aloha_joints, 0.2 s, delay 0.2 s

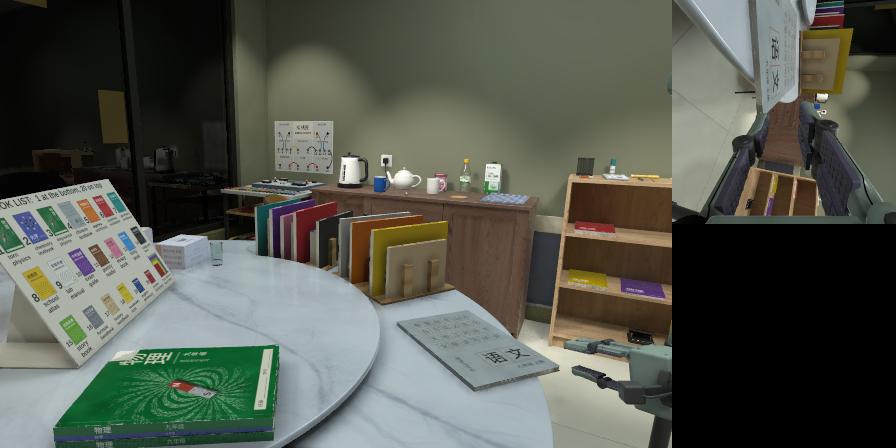R joints -107 91 117 134 21 51 15, 485 -21 24, 11 -96 -25, 2 -24 97, 31. Torso joints 599. Base. Camera 1038 490 379, -25 -95 -21, -97 25 1
[-1.865, 1.589, 2.050, 2.334, 0.370, 0.889, 0.263, 0.26, 0.599, 0.000, 0.000, 0.000]

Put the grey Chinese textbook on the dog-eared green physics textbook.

[-1.829, 1.401, 2.175, 2.232, 0.386, 0.923, 0.360, 0.26, 0.599, 0.000, 0.000, 0.000]
